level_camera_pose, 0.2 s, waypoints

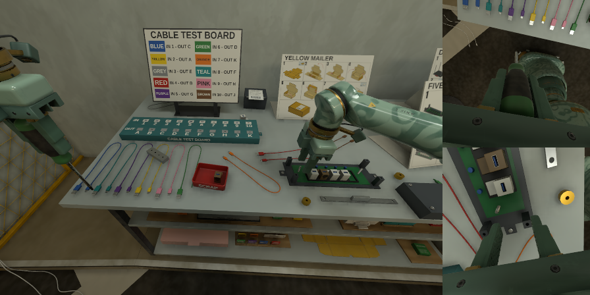R 262 392 353, 0 100 0, -8 0 -100, 41. L -307 203 225, 0 100 0, 100 0 -7, 29. Base. Camera 474, 0 68 74, 100 0 0
R565598338500600500492500400041 L423551306500600500600500493029 B500500500

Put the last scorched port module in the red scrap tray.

R580600339501600500495500400041 L423551306500600500600500493019
